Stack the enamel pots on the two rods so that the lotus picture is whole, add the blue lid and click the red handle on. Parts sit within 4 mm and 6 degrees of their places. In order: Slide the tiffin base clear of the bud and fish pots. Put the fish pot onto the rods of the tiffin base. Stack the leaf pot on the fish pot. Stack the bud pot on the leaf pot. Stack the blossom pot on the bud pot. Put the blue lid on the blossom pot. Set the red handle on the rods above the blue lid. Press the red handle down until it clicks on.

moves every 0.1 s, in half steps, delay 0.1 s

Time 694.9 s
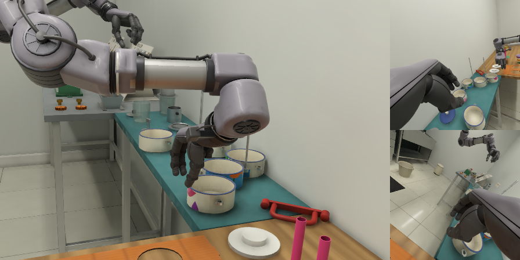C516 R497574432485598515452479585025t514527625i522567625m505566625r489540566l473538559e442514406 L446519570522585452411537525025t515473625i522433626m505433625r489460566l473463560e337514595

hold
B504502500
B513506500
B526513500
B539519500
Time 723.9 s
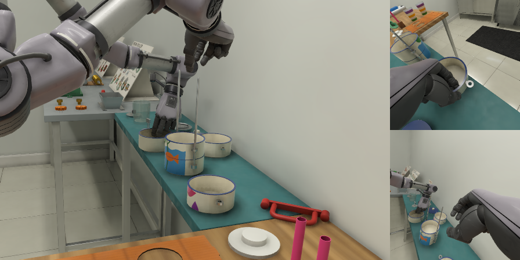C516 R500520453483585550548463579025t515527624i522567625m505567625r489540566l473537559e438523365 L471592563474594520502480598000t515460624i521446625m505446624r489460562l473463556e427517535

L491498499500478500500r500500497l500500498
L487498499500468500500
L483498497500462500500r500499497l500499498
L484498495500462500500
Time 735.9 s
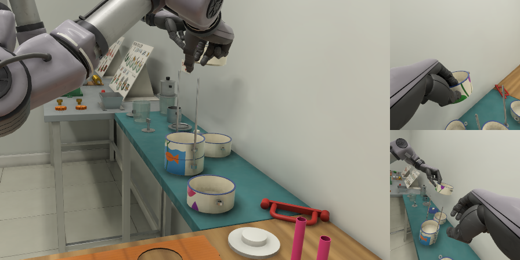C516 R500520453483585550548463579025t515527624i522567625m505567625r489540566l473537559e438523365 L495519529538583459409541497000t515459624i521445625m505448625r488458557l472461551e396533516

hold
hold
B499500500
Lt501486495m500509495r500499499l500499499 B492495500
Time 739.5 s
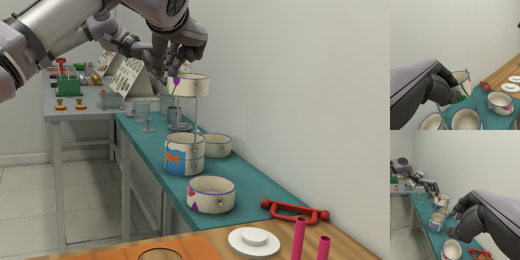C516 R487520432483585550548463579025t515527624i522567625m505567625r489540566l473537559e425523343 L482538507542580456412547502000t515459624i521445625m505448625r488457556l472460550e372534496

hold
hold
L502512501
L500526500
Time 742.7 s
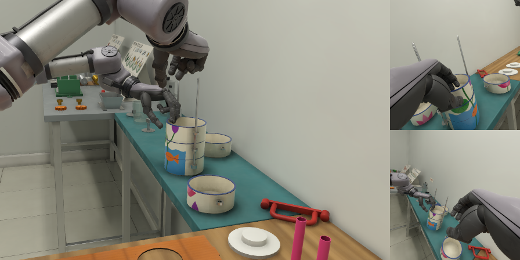C516 R489529434486585551554463576025t515527624i522567625m505567625r489540566l473537559e417530357 L482564507542580456412547503024t515472624i522433625m505434625r489460565l473463559e368534496

R524606526499524502500 L471422490501508503500
R524608526499524502500 L458414489501512505500
R524606526499522502500 L450408491501516505500
R524606526497524501500 L444406497503518507500
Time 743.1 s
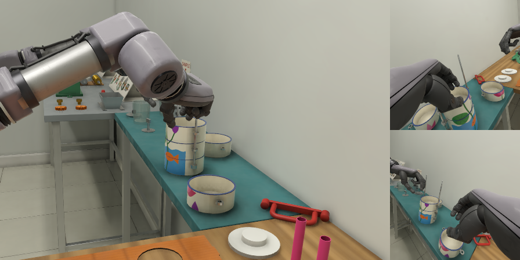C516 R494549439492584553565464567025t515527624i522567625m505567625r489540566l473537559e408534371 L476549506538581455411545507025t515473624i522433626m505433625r489460566l473463559e365534497

R525606529497524501500 L441406505502518508500
R523602528499524502500 L443410510502518508500
R523592523500522500500 L447418510500516507500
R518570517498516499500 L459438506500512504500
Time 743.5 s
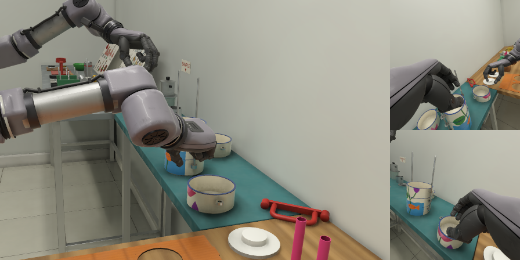C516 R499571445499585553576466555025t515527624i522567625m505567625r489540566l473537559e404535384 L464530506528584453411540519025t515473624i522433626m505433625r489460566l473463559e357530514

R513546510498512499500 L473460502500510504500
R508522502 L489482498
R503506499 L498494499
L501500498498500499500
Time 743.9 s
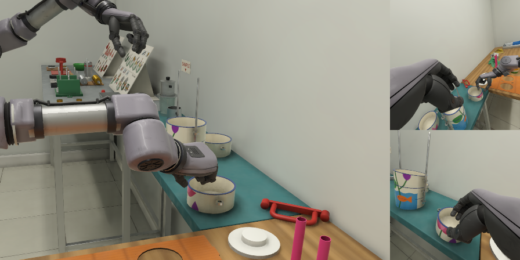C516 R502582448504585553580466549025t515527624i522567625m505567625r489540566l473537559e405535389 L457520507522585452411537526025t515473624i522433626m505433625r489460566l473463559e352523530

hold
R500500500
R502508501
R500520500t500501500m500499500
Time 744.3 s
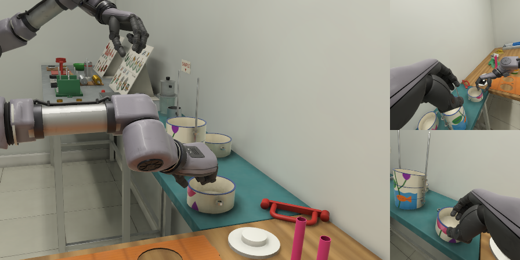C516 R502582448504585553580466549025t515527624i522567625m505567625r489540566l473537559e405535389 L457520507522585451411538526025t515473624i522433626m505433625r489460566l473463559e352522530

R501534498t500504500i500496500m500496500
R501542498
R503536499499502502500m500496500
R500524500t500503500i500496500m500496500
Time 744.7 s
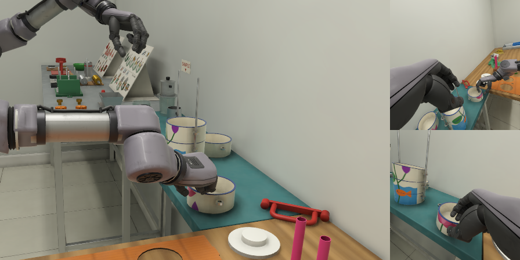C516 R502589448504585553580466549019t515530624i522565625m505564625r489540566l473537559e407535388 L457520507522585451411538526025t515473624i522433626m505433625r489460566l473463559e352522530

R500514500i500496500m500496500
Rt500503500i500496500m500496500
Rt500503500i500496500m500495500
Rt500503500i500496500m500495500
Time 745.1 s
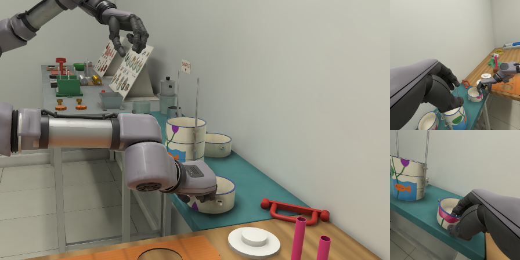C516 R502592448504585553581467548011t515533624i522560625m505559625r489540566l473537559e408535388 L457520507522585451411538526025t515473624i522433626m505433625r489460566l473463559e352522530

Rt500503500i500496500m500495500
Rt500503500i500496500m500495500
Rt500503500i500496500m500496500
Rt500503500i500495500m500499500
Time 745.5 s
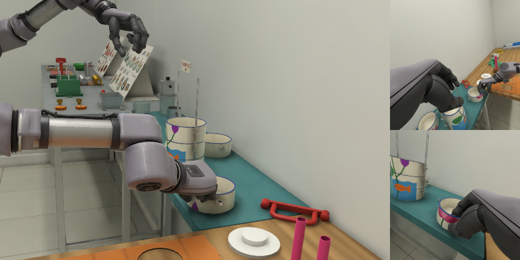C516 R502592448504585553581467548003t515536624i521555625m505553626r489540566l473537559e408535389 L457520507522585451411538526025t515473624i522433626m505433625r489460566l473463559e352522530

Ri500499500m500498499
Rt501508497i500497498m500495497r500501498l500500499
Rt501514495i500494497m500492496r500500497l500500497
Rt501515494i499493497m500492496
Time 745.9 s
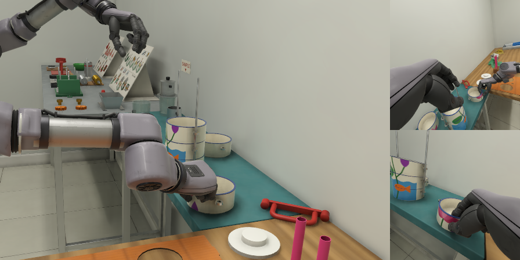C516 R502592448504585553581467548000t515538624i521553625m505552625r489540565l473538559e408535389 L457520507522585451411538526025t515473624i522433626m505433625r489460566l473463559e352522530

Rt501515494i499492497m500491496r500500497
Rr500500497l500500498
Rt502514495l500500498
Rr500500497l500500498
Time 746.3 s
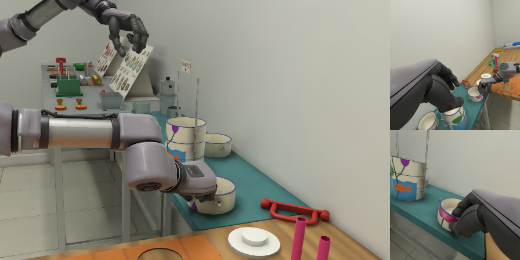C516 R502592448504585553581467548000t515539623i521553625m505551625r489540561l473538556e408535389 L457520507522585451411538526025t515473624i522433626m505433625r489460566l473463559e352522530

Rl500501498
R500492500501498498500
R500478500r500501498l500501498
R498454499501496498500
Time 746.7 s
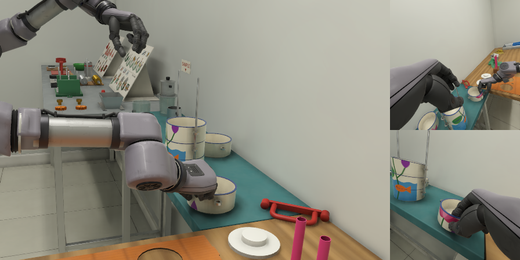C516 R502590448504585553580466549000t516539624i521553625m505551625r489540558l473538553e407535388 L457520507522585451411538526025t515473624i522433626m505433625r489460566l473463559e352522530

R497428501501492498500
R500406500502490497500m500494496r500501499l500501499
R502398501502490497500 L500500500
R500394500504490498500
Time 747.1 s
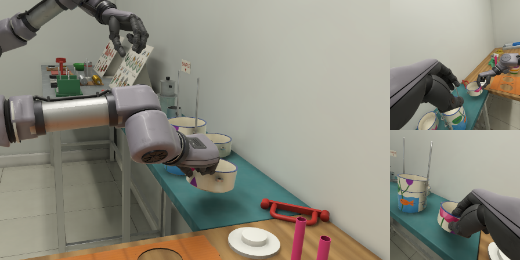C516 R502575448503584554577464553000t516539624i521554625m505550625r488542557l472539552e405535387 L457520507522585451411538526025t515473624i522433626m505433625r489460566l473463559e352522530

R499394502505488496500t500515495m500494497r500501499l500501499
R499394502503488495500
R499394502504490498500
R499390502504490498500
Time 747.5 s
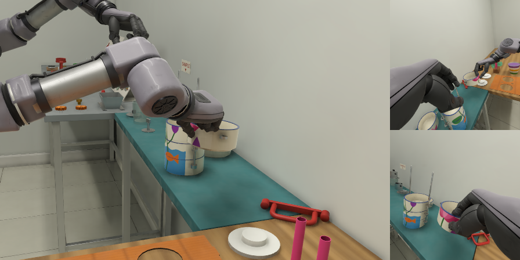C516 R501549448500583555571461558000t515539624i521554625m505551625r488543556l472540551e408535387 L457520507522585451411538526025t515473624i522433626m505433625r489460566l473463559e352522530

R500392500505488496500
R500396500503488495500
R500400500502490497500
R499416502503492499500
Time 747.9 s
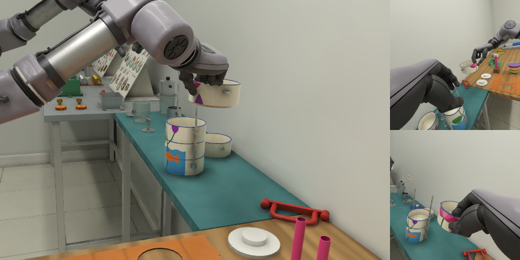C516 R501530448499582557566458562000t515539624i521554625m505551625r488543556l472540551e414535386 L457520507522585451411538526025t515473624i522433626m505433625r489460566l473463559e352522530

R499442502503494499500
R500468500
hold
hold
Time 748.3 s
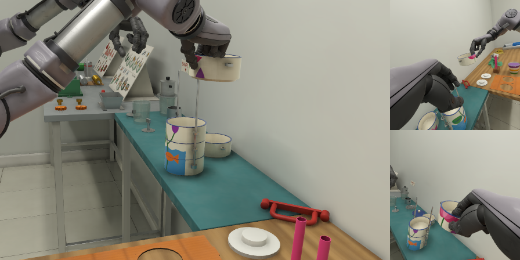C516 R501519448497582557564457564000t515539624i521554625m505551625r488543556l472540551e422534386 L457520507522585451411538526025t515473624i522433626m505433625r489460566l473463559e352522530

R500500500
hold
B501504500
R500500500501500498500 B502514500
B503528500
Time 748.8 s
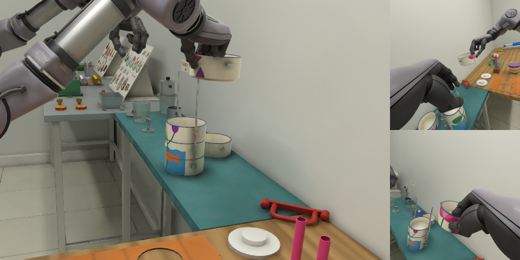C516 R501519448497582557564457564000t515539624i521554625m505551625r488543556l472540551e422534386 L457520507522585451411538526025t515473624i522433626m505433625r489460566l473463559e352522530

B504541500
B505551500
B505558500
B506560500
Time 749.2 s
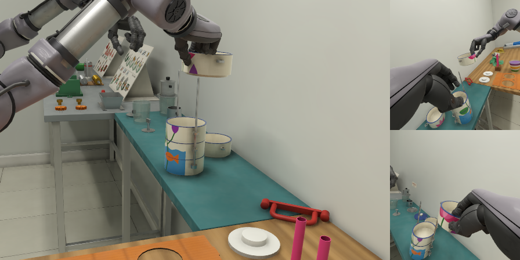C516 R497519464497582558564457564000t515539624i521554625m505551625r488543556l472540551e417534401 L453520522522585451411538526025t515473624i522433626m505433625r489460566l473463559e347522546

B506561500
R501498503 B505554500
B504545500
B503533500
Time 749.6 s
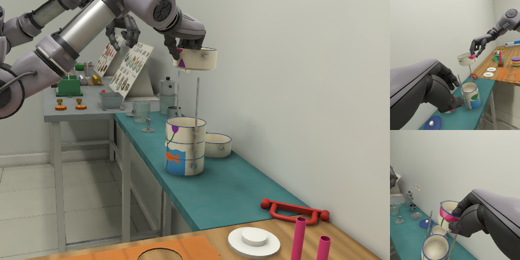C516 R489519489497582558564457564000t515539624i521554625m505551625r488543556l472540551e411534426 L446520547522585452411538526025t515473624i522433626m505433625r489460566l473463559e340522570

B502518500
hold
hold
hold
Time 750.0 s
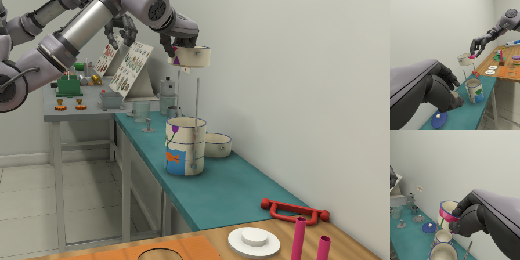C516 R487519498497582558564457564000t515539624i521554625m505551625r488543556l472540551e408534435 L443520556522585451411538526025t515473624i522433626m505433625r489460566l473463559e338522579

hold
hold
hold
R501506498501498498500
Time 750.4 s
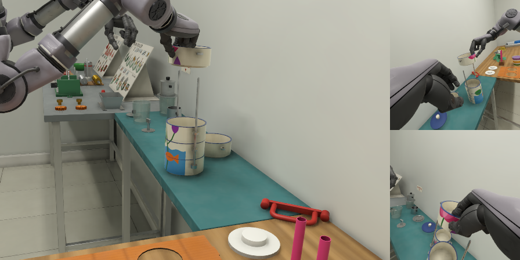C516 R487519497497582558564457564000t515539624i521554625m505551625r488543556l472540551e408534435 L443520555522585451411538526025t515473624i522433626m505433625r489460566l473463559e338522579

R501514498504496498500
R502528497504496498500
R502540497504496498500
R501548498
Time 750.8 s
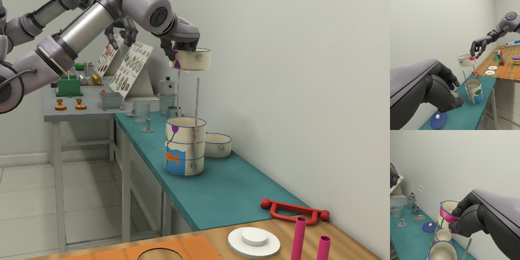C516 R487522497497581559562455565000t515539624i521554625m505551625r488543556l472540551e407534431 L443520555522585451411538526025t515473624i522433626m505433625r489460566l473463559e338522579

R498548499
R499540502
R500530500
R501526498
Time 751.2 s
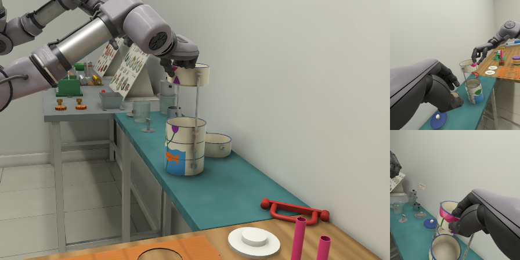C516 R487532497497580560561454565000t515539624i521554625m505551625r488543556l472540551e403534429 L443520556522585451411538526025t515473624i522433626m505433625r489460566l473463559e338522579

R501526498
R500524500
R499518502
hold
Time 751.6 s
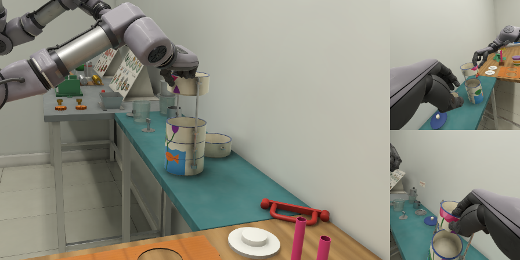C516 R487537496497580560561454565000t515539624i521554625m505551625r488543556l472540551e402534428 L443520556522585451411538526025t515473624i522433626m505433625r489460566l473463559e338522579

R500502500
hold
hold
hold
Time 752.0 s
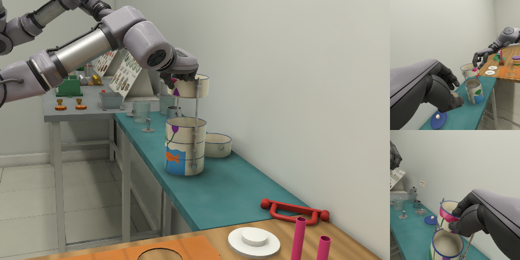C516 R487539497497580560561454565000t515539624i521554625m505551625r488543556l472540551e401534428 L443520556522585451411538526025t515473624i522433626m505433625r489460566l473463559e338522579

R500508500
R500522500501498498500
R500542500
R501558498
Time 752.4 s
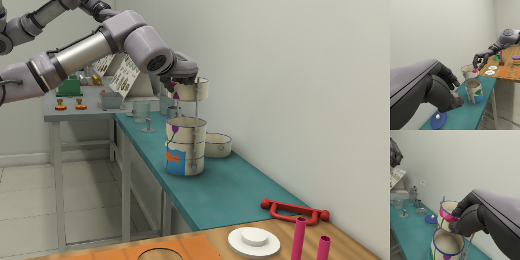C516 R487542497497580560560454565000t515539624i521554625m505551625r488543556l472540551e401534428 L443520556522585451411538526025t515473624i522433626m505433625r489460566l473463559e338522579

R501564498502500501500
R501560498
R500546500
R500532500
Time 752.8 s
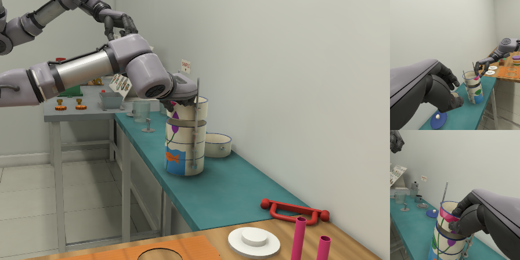C516 R487556496496580560560453565000t515539624i521554625m505551625r488543556l472540551e399534426 L443520555522585451411538526025t515473624i522433626m505433625r489460566l473463559e338522579

R500518500
R500508500
R500502500
hold
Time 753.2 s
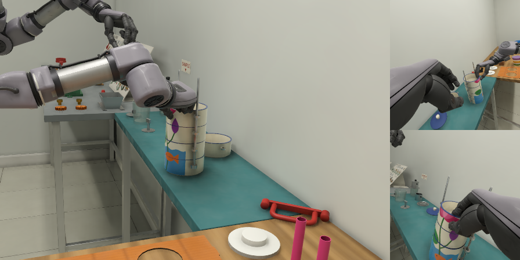C516 R487559496496580560560453565000t515539624i521554625m505551625r488543556l472540551e399534426 L443520556522585451411538526025t515473624i522433626m505433625r489460566l473463559e338522579

hold
Rt500507497i500495498m500497498
Rt500499500i500501500m500499500
Rm500501500
Ri500501500
Rt500499500i500501500m500501500
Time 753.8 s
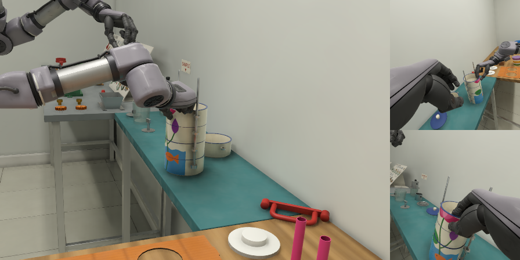C516 R487558496496580560560453565002t516537624i521556626m505552626r488543556l472540551e399534426 L443520556522585451411538526025t515473624i522433626m505433625r489460566l473463559e338522579

Ri500501500m500501500
Rt500495500i500505500m500505500r500500501
Rt500493500i501506500m500508500r500498505l500499504
Rt500495500i500504500r500497506l501497505
Rt500498500r500498507l501498506
Rt500501501r500499506l500499505
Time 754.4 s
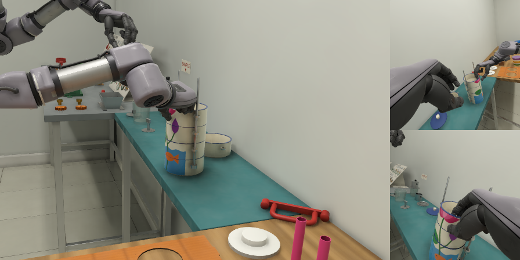C516 R487558496497580560560453565015t515531624i522562626m505560626r489540561l473538555e399534426 L443520556522585451411538526025t515473624i522433626m505433625r489460566l473463559e338522579

Rr500500504
R500496500t500498500i500503500m500504500l500500502
R500486500t500495500i501505500m500506500
R500470500r500500501
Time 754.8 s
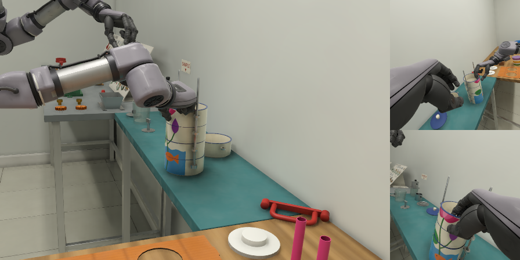C516 R487558496496580560560453565017t515531625i522563626m505563626r489540565l473538559e399534426 L443520556522585451411538526025t515473624i522433626m505433625r489460566l473463559e338522579

R498454499500498500500
R491442492497496501500
R478428482495492501500
R466420471493488503500
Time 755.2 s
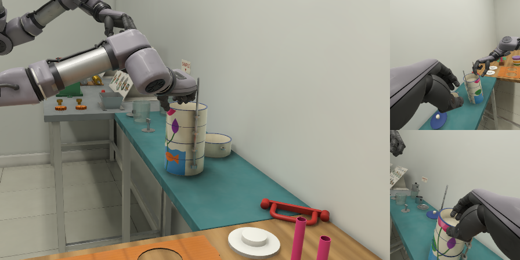C516 R486549496496580560559454566024t515527625i522566626m505567626r489540566l473538559e400534425 L443520556522585451411538526025t515473624i522433626m505433625r489460566l473463559e338522579

R461416460493484503500
R459414455493484503500
R463414450493484503500
R467430457493486503500
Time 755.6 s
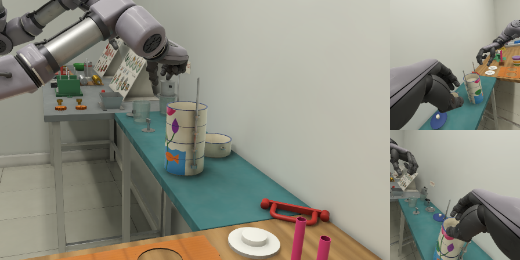C516 R478531488489583555553458574025t515527625i522566626m505567626r489540566l473538559e403532411 L443520556522585451411538526025t515473624i522433626m505433625r489460566l473463559e338522579

R478452471495488504500
R486472485
hold
R498498499
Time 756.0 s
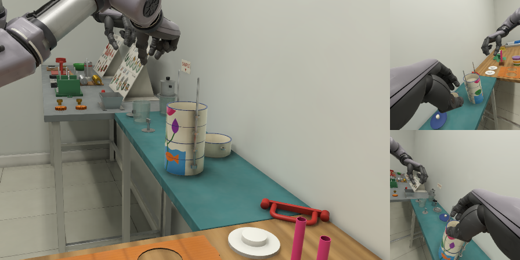C516 R473520481483585550548462579025t515527625i522566626m505567626r489540566l473538559e411523392 L443520556522585451411538526025t515473624i522433626m505433625r489460566l473463559e338522579

R500500500500500500500
hold
B500496500
B501486500
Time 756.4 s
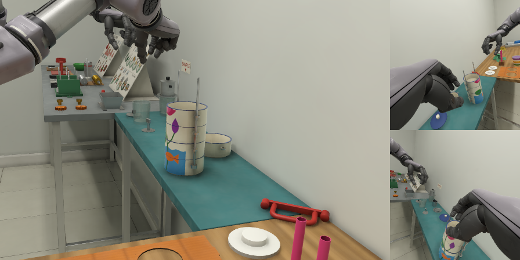C516 R473520480483585550548462579025t515527625i522566626m505567626r489540566l473538559e411522392 L443520556522585451411538526025t515473624i522433626m505433625r489460566l473463559e338522579

B503472500
B504458500
B505449500
B506442501
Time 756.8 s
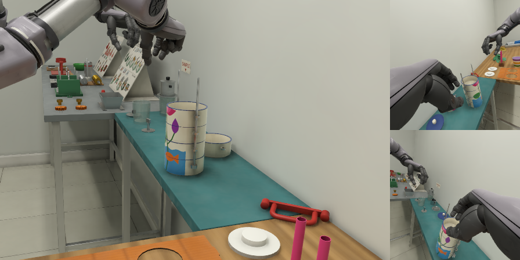C516 R478520471483585550548462579025t515527625i522566626m505567626r489540566l473538559e416522382 L448520546522585451411538526025t515473624i522433626m505433625r489460566l473463559e342522569

B506440501
B506441500
R500500500 B505447500
B505456500
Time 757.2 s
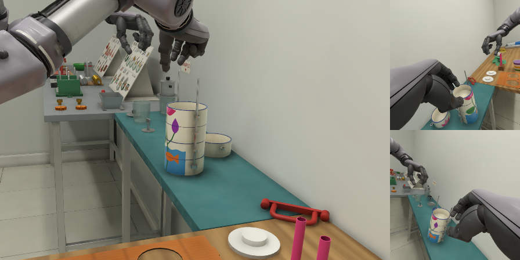C516 R491520446483585550548462579025t515527625i522566626m505567626r489540566l473538559e430522355 L461520521522585451411538525025t515473624i522433626m505433625r489460566l473463559e357522542

B503469500
B502484500
hold
hold
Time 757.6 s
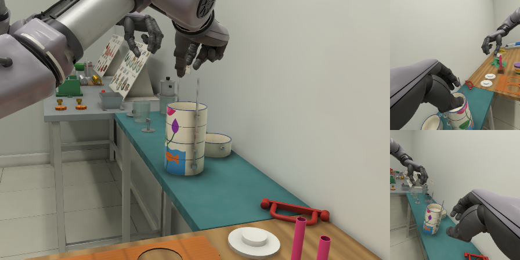C516 R496520435483585550548462580025t515527625i522566626m505567626r489540566l473538559e435522347 L466520510522585451411538525025t515473624i522433626m505433625r489460566l473463559e361522534

hold
hold
hold
hold
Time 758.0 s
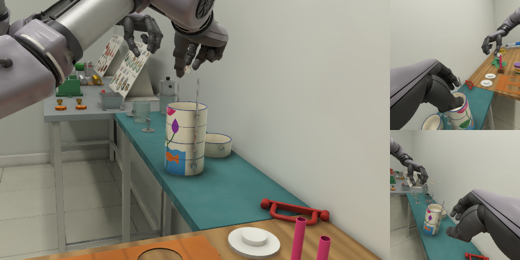C516 R496520436483585550548462579025t515527625i522566626m505567626r489540566l473538559e434522348 L466520511522585451411538525025t515473624i522433626m505433625r489460566l473463559e360522534

L504510509500498500500
L510524518500494500500
L517542534500490500500
L524558545498488499500
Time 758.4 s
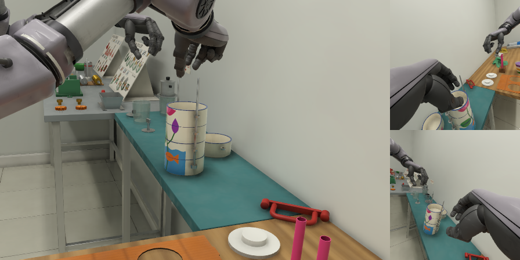C516 R496520436483585550548462579025t515527625i522566626m505567626r489540566l473538559e435522348 L468523514523585452410538523025t515473624i522433626m505433625r489460566l473463559e360523533

L531570553497484501500
L534574556499482502500
L540578554500482500500
L544576552500482500500
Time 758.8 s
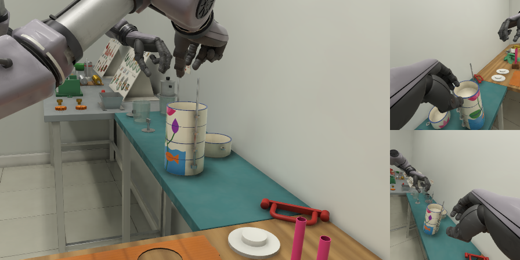C516 R496520436483585550548462579025t515527625i522566626m505567626r489540566l473538559e435522348 L474537524527584453408537513025t515473624i522433626m505433625r489460566l473463559e362524531

L547576547500482500500
L551578542500482500500
L555580537500482500500
L555578533500484500500
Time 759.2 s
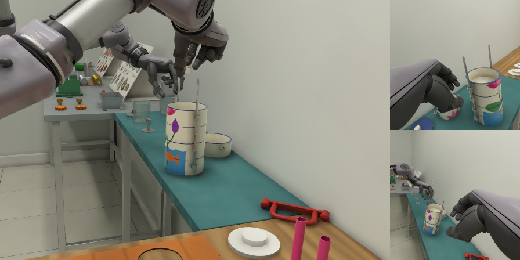C516 R496520436483585550548462579025t515527625i522566626m505567626r489540566l473538559e434523348 L485555535534583456407538500025t515473624i522433626m505433625r489460566l473463559e374529524

L556578531502488501500
L557578529502490501500
L556574527
L552566522
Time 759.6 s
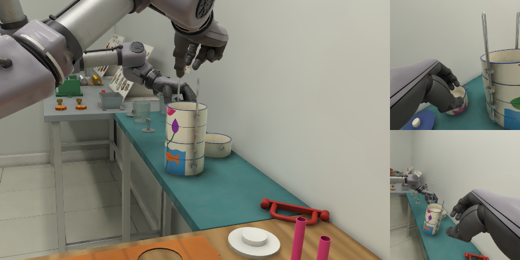C516 R496520436483585550548462579025t515527625i522566626m505567626r489540566l473538559e434523348 L497572542537583459408537492025t515473624i522433626m505433625r489460566l473463559e390529522

L538550518
L526532511
L510516506
hold
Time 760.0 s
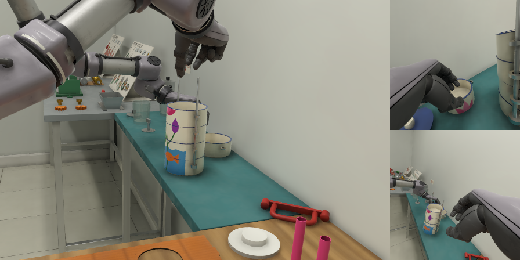C516 R496520436483585550548462579025t515527625i522566626m505567626r489540566l473538559e435522348 L504581545537583459408537492025t515473624i522433626m505433625r489460566l473463559e399526523

hold
hold
hold
hold
L500510500
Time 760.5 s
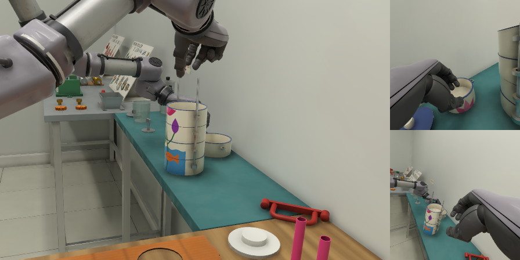C516 R496520436483585550548462579025t515527625i522566626m505567626r489540566l473538559e435522348 L505582545537584460408537492025t515473624i522433626m505433625r489460566l473463559e400526523

L500522500t500499500i500503500m500502500
L500534500t500495500i499506500m500505500
L500542500
L502538501t500496500i499506500m500505500
